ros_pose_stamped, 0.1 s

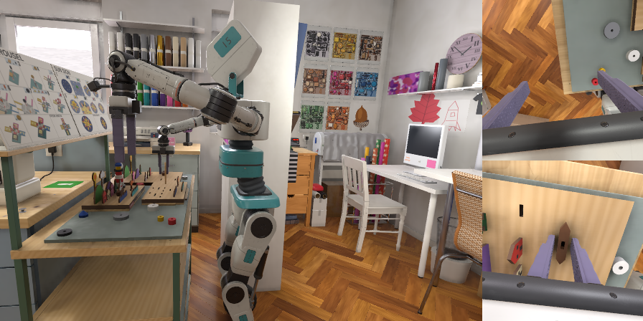R 447 -426 49, 0 0 -100, -100 3 0, 30. L 456 420 289, 0 0 -100, 0 -100 0, 128. Base. Camera 253 1244 416, -17 -97 -17, -99 17 4
right_pose: {position: {x: 0.4467, y: -0.4262, z: 0.0490}, orientation: {x: -0.698, y: 0.716, z: -0.001, w: 0.000}}
right_gripper: {position: 0.0303}
left_pose: {position: {x: 0.4560, y: 0.4198, z: 0.2887}, orientation: {x: 1.000, y: 0.000, z: 0.000, w: 0.000}}
left_gripper: {position: 0.1280}
base: {forward: 0.0000, left: 0.0000, turn_left: 0.000}

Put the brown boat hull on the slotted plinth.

right_pose: {position: {x: 0.4465, y: -0.4261, z: 0.0466}, orientation: {x: -0.698, y: 0.716, z: -0.002, w: 0.001}}
left_pose: {position: {x: 0.4562, y: 0.4198, z: 0.2888}, orientation: {x: 1.000, y: 0.000, z: 0.000, w: 0.000}}
